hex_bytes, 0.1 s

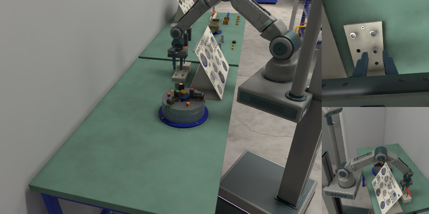R 73 778 1614, 0 100 0, -96 0 29, 29. Base. Camera 1679, -2 55 84, 100 4 0

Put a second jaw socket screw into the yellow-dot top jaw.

804802839800800800BC3800800800
